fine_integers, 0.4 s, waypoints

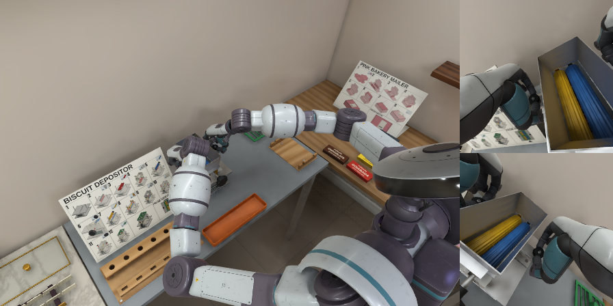R 808 -83 1002, 0 0 -100, 98 19 0, 9, tips 24 38 133, 26 79 135, 9 54 82. L 807 117 1004, 0 1 -100, -98 -22 0, 8, tips 24 -39 132, 27 -81 134, 9 -54 84. Base. Camera 28 564 2052, 50 -47 -73, -66 -75 4
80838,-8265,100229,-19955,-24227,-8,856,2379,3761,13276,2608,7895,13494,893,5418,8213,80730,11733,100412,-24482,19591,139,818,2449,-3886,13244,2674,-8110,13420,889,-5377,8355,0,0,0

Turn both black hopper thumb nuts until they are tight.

80696,-8241,100325,-22886,-21556,46,0,2607,5285,12555,2910,6123,12664,883,5631,7802,80848,11742,100517,-21828,22535,41,0,2618,-5403,12578,2875,-6676,12759,890,-5422,8067,0,0,0
